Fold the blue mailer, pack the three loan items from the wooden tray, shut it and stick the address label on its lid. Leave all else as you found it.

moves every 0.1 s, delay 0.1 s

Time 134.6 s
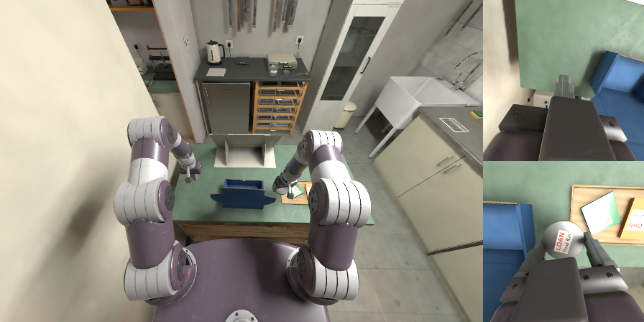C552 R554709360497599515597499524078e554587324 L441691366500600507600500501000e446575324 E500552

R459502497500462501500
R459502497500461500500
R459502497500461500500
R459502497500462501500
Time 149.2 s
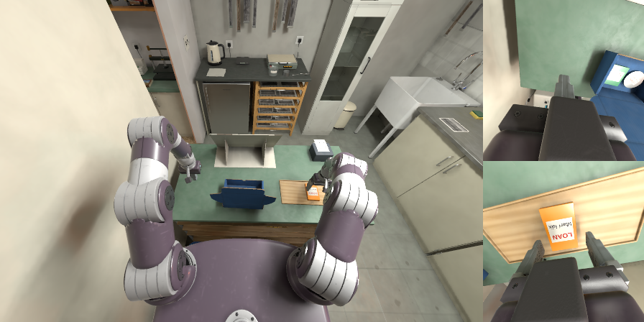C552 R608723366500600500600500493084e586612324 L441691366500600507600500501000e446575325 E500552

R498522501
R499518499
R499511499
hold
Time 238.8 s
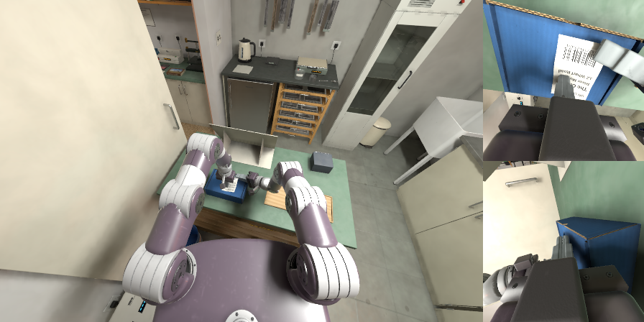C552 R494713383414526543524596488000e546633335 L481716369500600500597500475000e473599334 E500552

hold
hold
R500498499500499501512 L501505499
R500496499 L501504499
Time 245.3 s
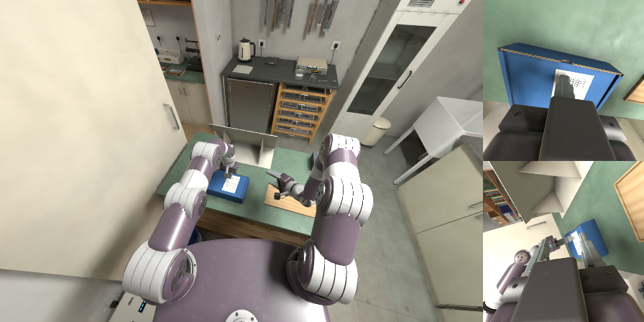C552 R537687366444543571527590467060e571593328 L485716384500600499597500475000e473610336 E500552

L500494499
L502490498
L516490494
L529495490
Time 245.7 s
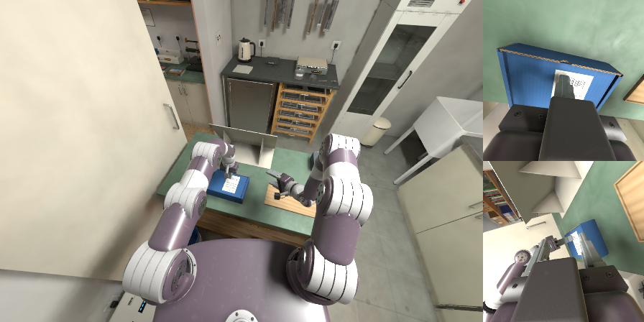C552 R537687366444543571527590467060e571593327 L485715384500600500597500475000e473609335 E500552

L524504492
L509510496
L500508498
L497499500500500500540
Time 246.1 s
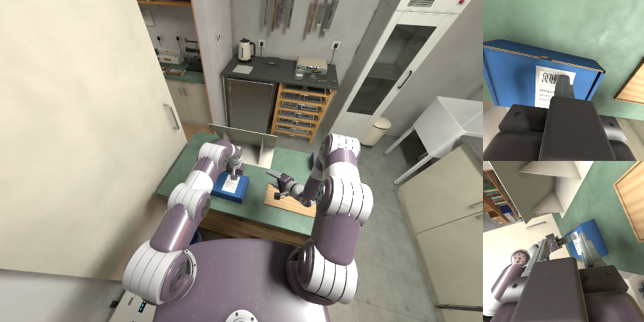C552 R537687366444543571526591467060e571593328 L493716381500600500597500475000e478610334 E500552

L494479498500500500540
L489461496501500500540
L475459493501500500527
L461467489
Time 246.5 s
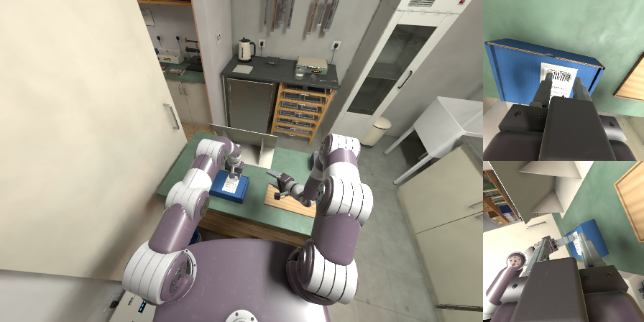C552 R537687366444543571527590467060e571593327 L492709381500600500597500474043e477602333 E500552

L453473487
L450475487
L450476488499500500500
L450477489
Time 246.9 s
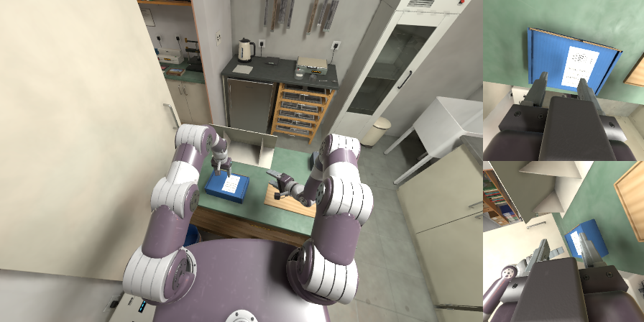C552 R537687366444543571527591467060e571593328 L474697377500600501597500474061e466586332 E500552

L450479489
L449479490
L452481491
L456484492
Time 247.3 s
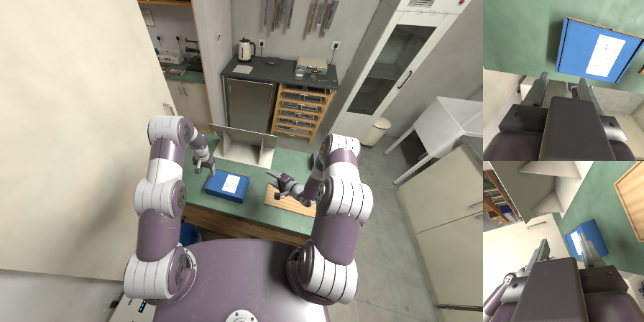C552 R537687366444543571527591467060e571593328 L454688373501600501597499474061e454577328 E500552

L470490494
L484494496
L494497498
hold
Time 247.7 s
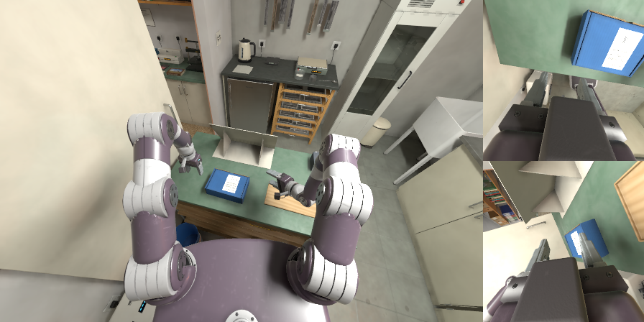C552 R537687366444543571527590467060e572593328 L442684371501600500597499474061e446573326 E500552

hold
hold
hold
hold
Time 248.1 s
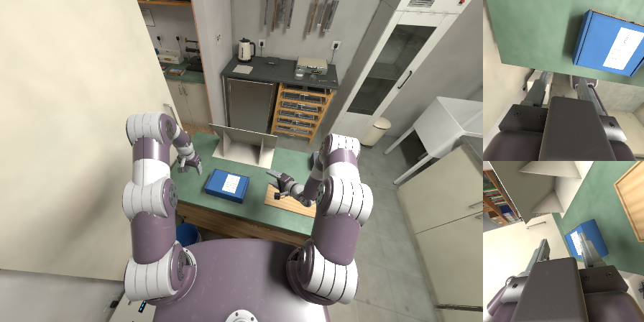C552 R537687366444543571527590467060e571593328 L441684371500600500597500474061e446573326 E500552

hold
hold
hold
hold
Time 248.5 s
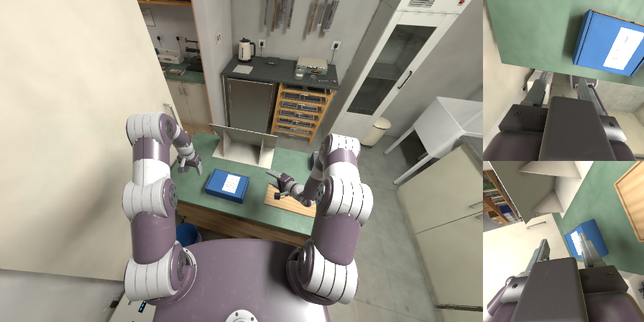C552 R537687366444543571527590467060e572593328 L441684371500600500597500474061e446573326 E500552

hold
hold
hold
hold
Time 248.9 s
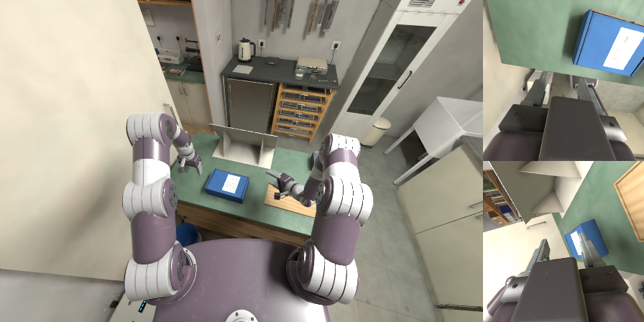C552 R537687366444543571527590467060e572593328 L441684371500600500597500474061e446573326 E500552

done
